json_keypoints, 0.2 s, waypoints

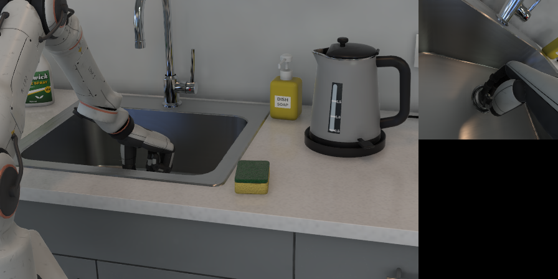R 541 553 766, -1 2 -100, 96 27 0, 8, tips 21 50 175, 34 75 176, 8 82 176, -14 61 79, -31 60 72. Camera -44 -923 1514, 43 82 -37, 88 -47 -3
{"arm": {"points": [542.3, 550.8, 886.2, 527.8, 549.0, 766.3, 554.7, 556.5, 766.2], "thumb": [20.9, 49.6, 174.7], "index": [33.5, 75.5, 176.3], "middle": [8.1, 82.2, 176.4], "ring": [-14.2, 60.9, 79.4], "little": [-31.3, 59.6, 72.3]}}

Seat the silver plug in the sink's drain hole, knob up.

{"arm": {"points": [540.8, 552.4, 887.6, 531.2, 550.4, 767.5, 550.5, 555.8, 767.6], "thumb": [22.0, 55.6, 174.7], "index": [32.5, 76.5, 177.3], "middle": [9.2, 79.2, 176.4], "ring": [-14.4, 61.3, 79.1], "little": [-30.8, 59.5, 72.4]}}
